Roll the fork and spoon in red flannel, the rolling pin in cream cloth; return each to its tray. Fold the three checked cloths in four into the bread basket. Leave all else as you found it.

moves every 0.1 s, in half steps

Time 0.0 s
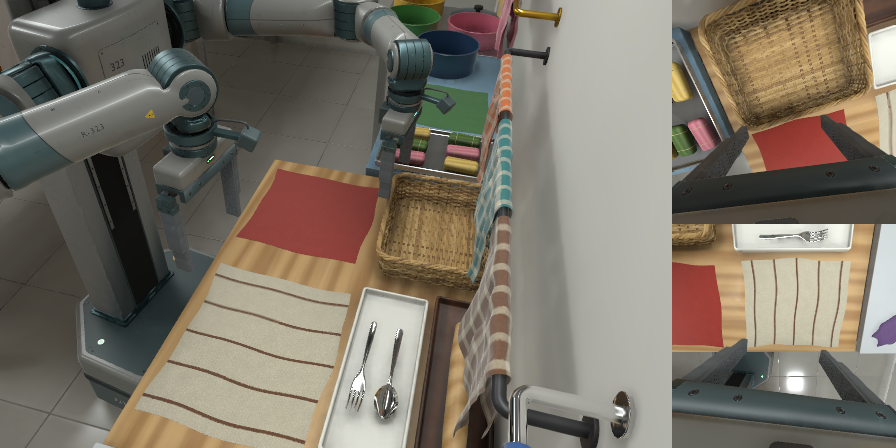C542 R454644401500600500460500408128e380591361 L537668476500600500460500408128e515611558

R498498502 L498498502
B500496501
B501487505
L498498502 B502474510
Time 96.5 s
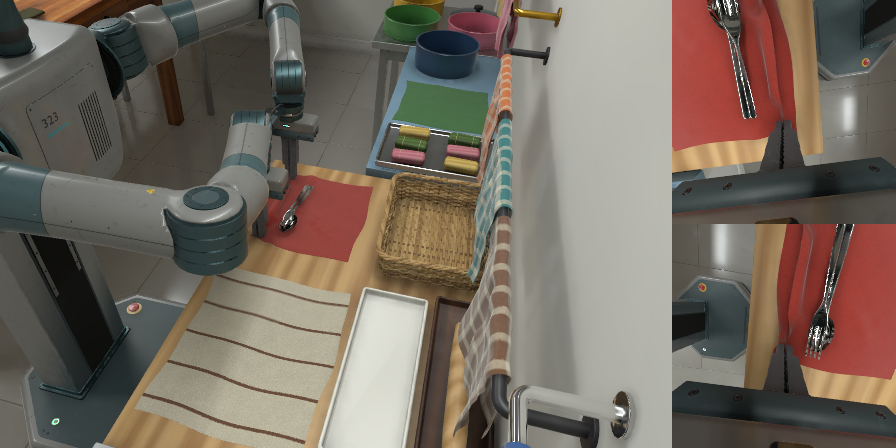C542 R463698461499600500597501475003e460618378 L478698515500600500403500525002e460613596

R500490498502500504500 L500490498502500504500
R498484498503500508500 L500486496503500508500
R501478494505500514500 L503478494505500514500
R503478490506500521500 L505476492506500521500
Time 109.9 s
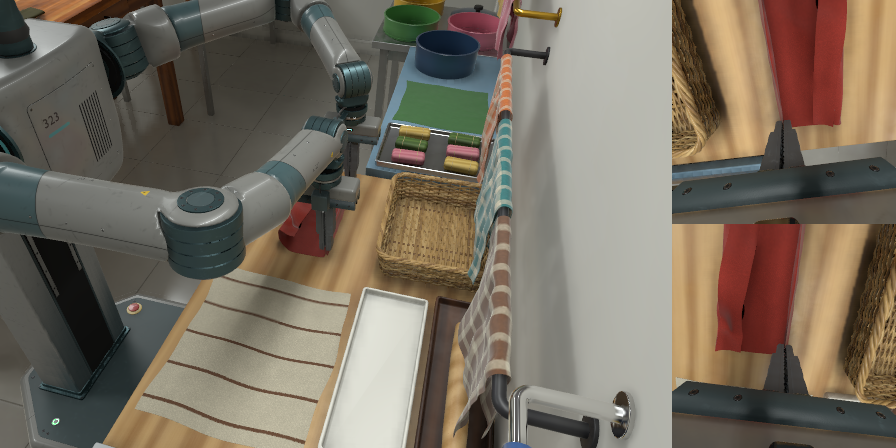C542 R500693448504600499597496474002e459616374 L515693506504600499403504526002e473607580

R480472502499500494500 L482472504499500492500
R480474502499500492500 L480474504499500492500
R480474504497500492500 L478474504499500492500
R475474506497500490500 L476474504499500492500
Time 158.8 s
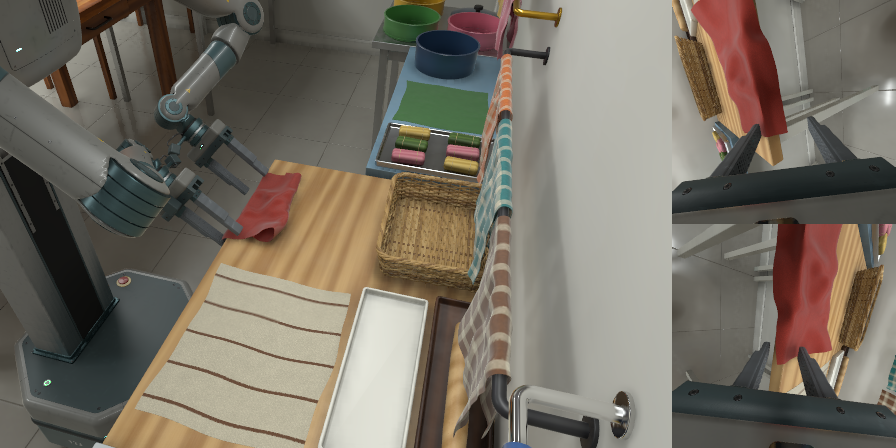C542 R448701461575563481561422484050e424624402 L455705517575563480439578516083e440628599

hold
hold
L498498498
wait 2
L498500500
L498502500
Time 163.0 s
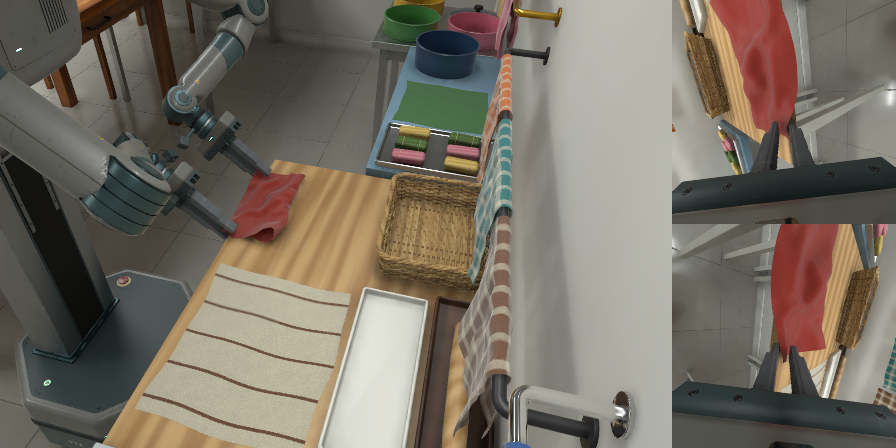C542 R447697462575563481561422484019e424623402 L462698516575563480439578516018e443624600

R492490499500500500490 L492484499500500500491
R492494499 L492490501
R492498501500500500492 L492496501500500500483
L492500501
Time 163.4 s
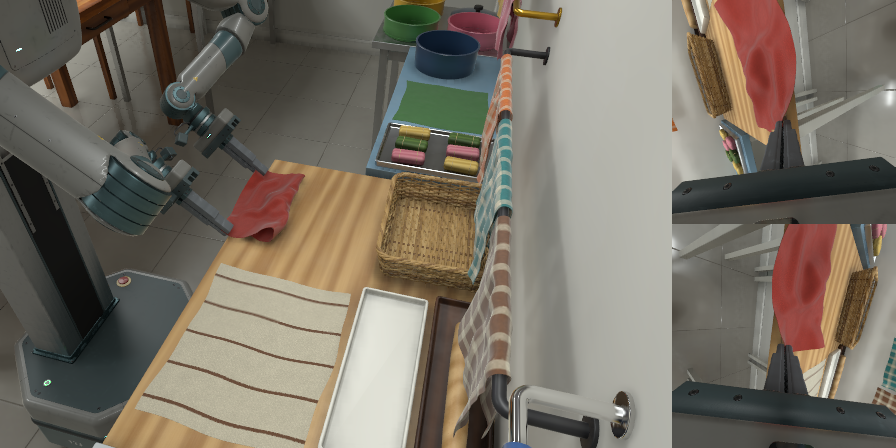C542 R447697462575563481561423484002e424623402 L461697516575563480439577516002e443623601

R494502499 L494502499
hold
hold
hold
hold
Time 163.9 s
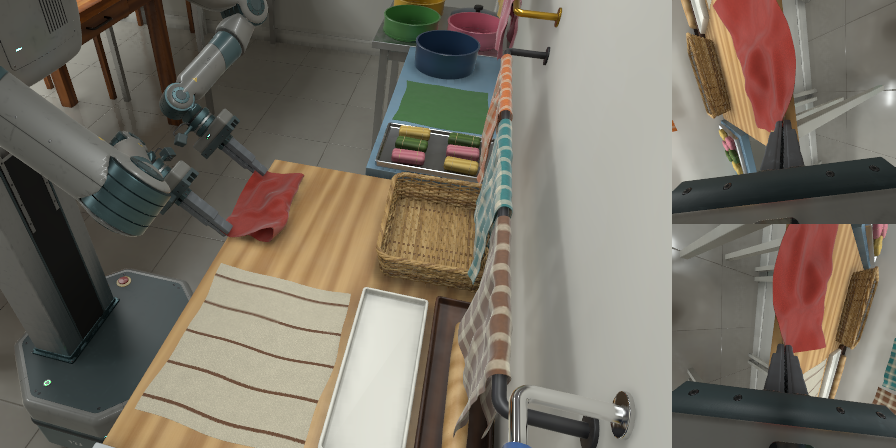C542 R446697462575563481561423484002e424623402 L460697516575563480439578516002e443624601

R502478498500500504500 L500478500502500504500
R506458497501500508500 L504458498503500508500
R512440495503500514500e524444474 L512440497507500515500e532450505
R517436493504500518500 L519436494506500519500e540438502
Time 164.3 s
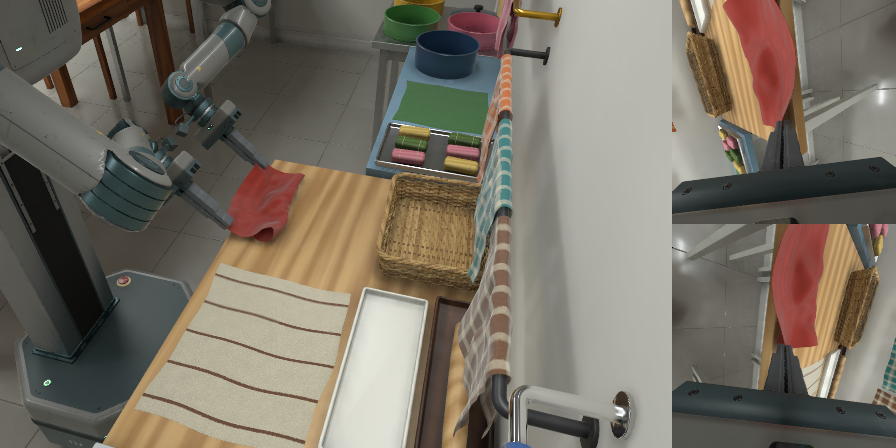C542 R448690462571568481565426483002e426619400 L462690516571568482434573517002e445620602

R525436492506500523500 L525436492508500523500
R529440491508500527500 L529440491508498527500
R533446489507500529500 L533446491507498529500
R535452489509500531500 L535452489507500531500
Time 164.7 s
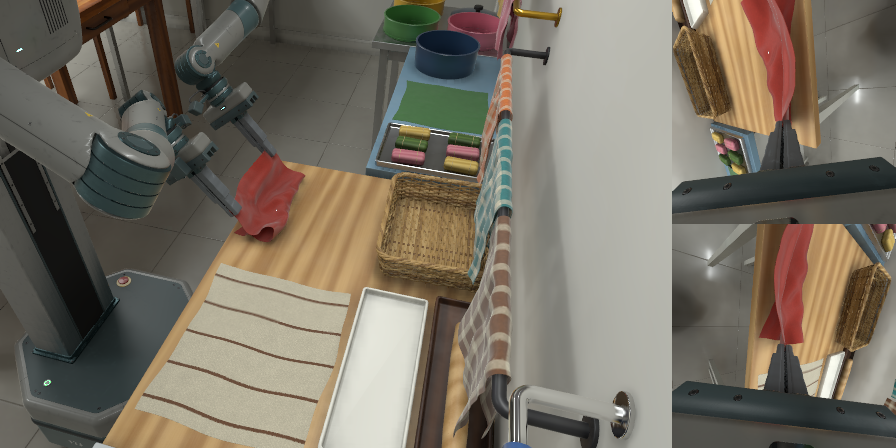C542 R453681460559579484576438481002e430606392 L467681515560579485424561520002e452607602

R539460487509500531500 L537458487509500531500
R543464488509500531500 L541464488509500533500
R545470488509500533500 L543470486509500533500
R545474486509500533500e501438468 L545472486509500535500
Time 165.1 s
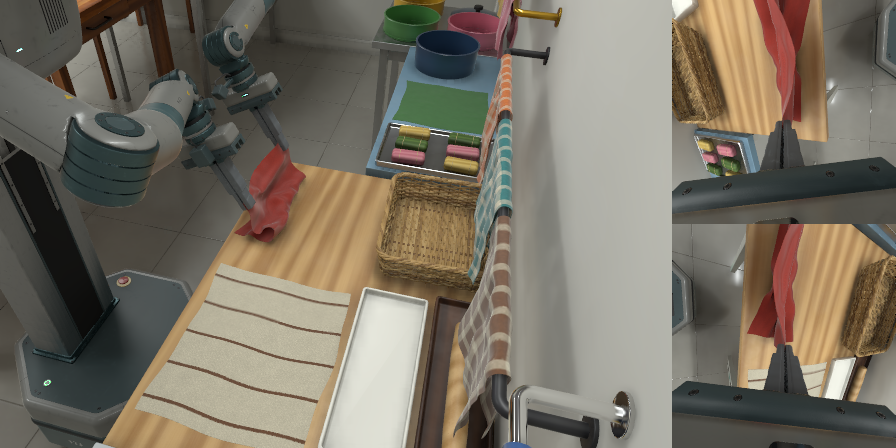C542 R461675458543590488587455478002e430595385 L475675513543590490413545523002e457595601

R547480486511500533500 L546478484509500535500
R550484484511500533500 L548484484509500535500
R552492485511500535500 L552494483509500535500e530458461
R556498485511500537500 L556500485509498537500
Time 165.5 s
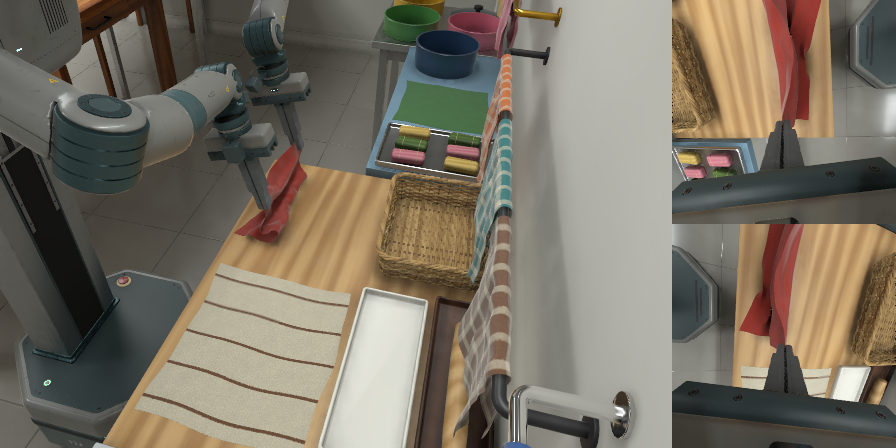C542 R470673456523597493594476476002e430587382 L484673510523597495406524525002e462586596

R558502483511502537500 L558504483509498539500
R558504485511502537500 L556504483509500539500
R549506486511500533500 L548504484507500533500
R537506489508500525500 L537502485506500525500
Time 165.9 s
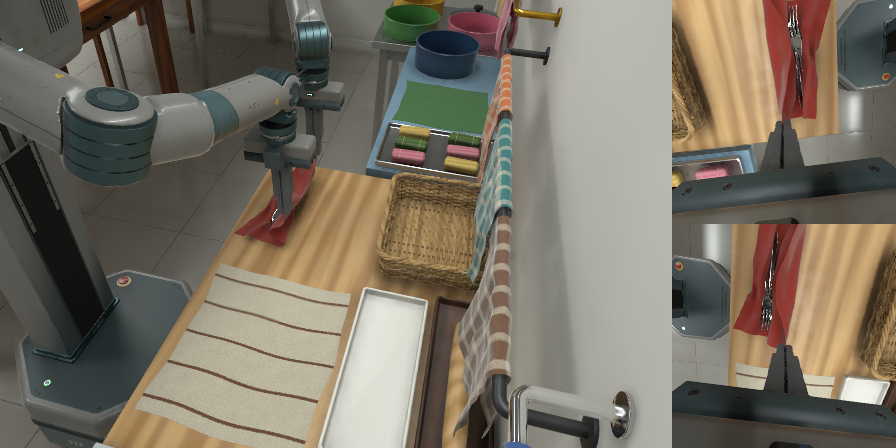C542 R480674453501600499597499474002e432586385 L494674508501600500403501525002e467583587

R521502492505500514500 L521500492505500514500
hold
R500498498
hold
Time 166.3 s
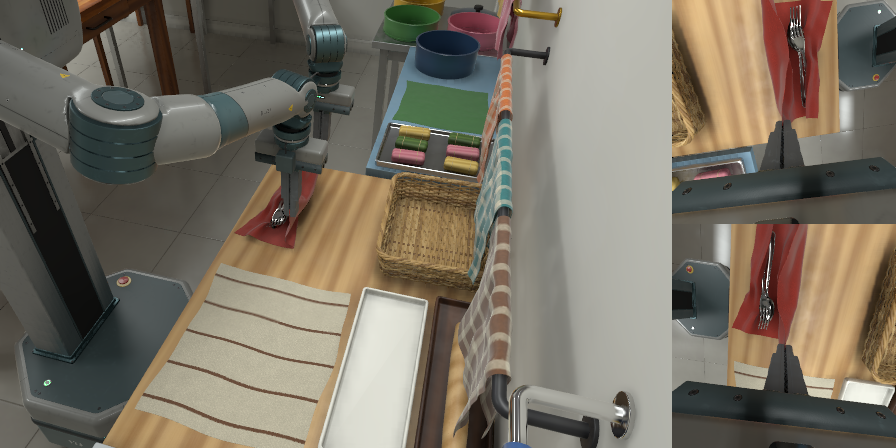C542 R482674453497600501597503474002e433587387 L496674507497600501403497525002e469583583

hold
hold
hold
hold
L498500502
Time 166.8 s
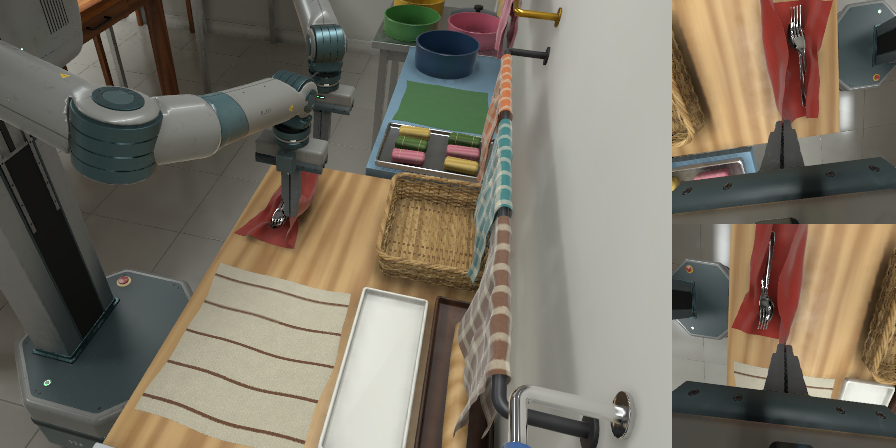C542 R482675453497600501597503474002e433587387 L496675507497600501403497525002e469583583

hold
hold
hold
hold
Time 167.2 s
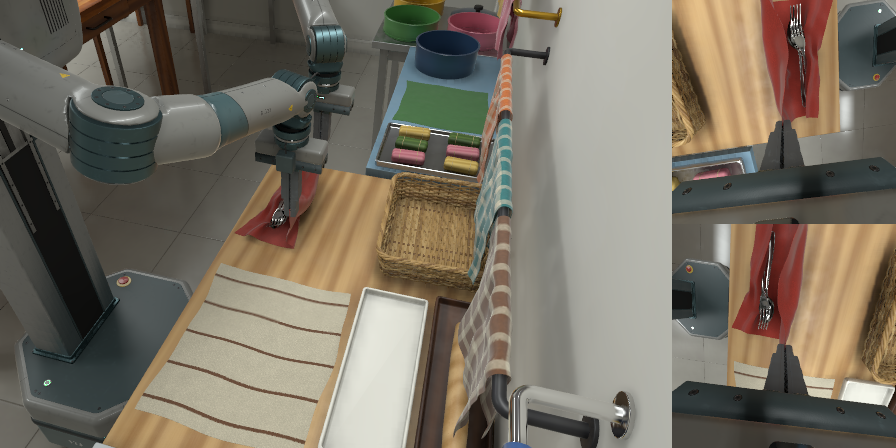C542 R482675453497600501597503474002e433587387 L496675507497600501403497525002e468583583

R512504495500500502500 L508504497500500502500
R529510491502500504500 L521510494502500504500
R547520486 L533518491
R558526483502500504500 L541526488502500504500
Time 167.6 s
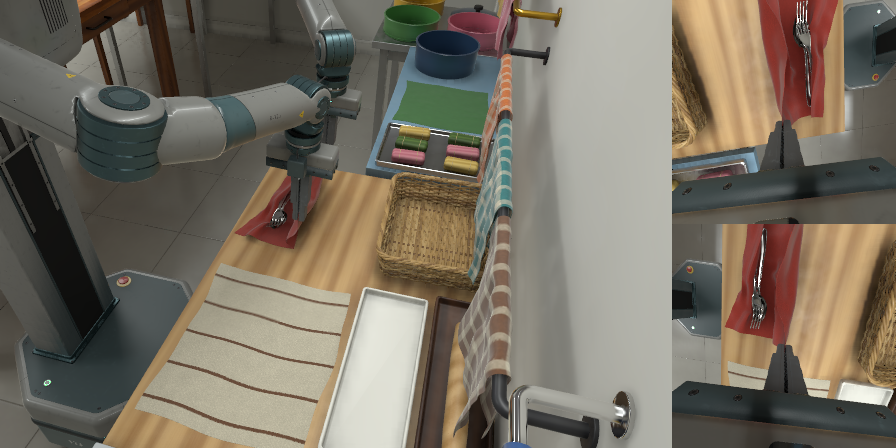C542 R486676452495600501597505474002e434588390 L499677507495600502403495525002e469584580

R560532481 L545530488
R556534483 L545534488
R552538485 L545538488500500500500
R547542486 L545542486e507526444
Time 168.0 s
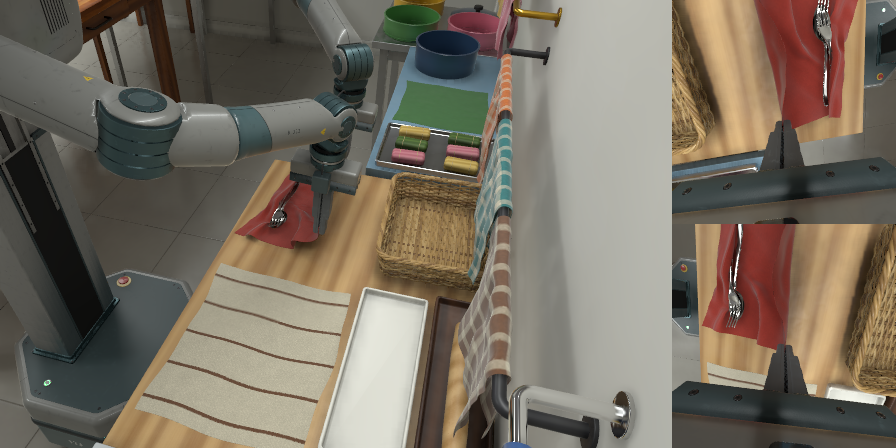C542 R498683449493600502596507475002e436592397 L509684505493600502403493525002e470588573

R543546486 L541546488
R537548487 L539546489
R531548489e507526557 L535546491500500496500
R527542490498500496500 L529544491499500494500
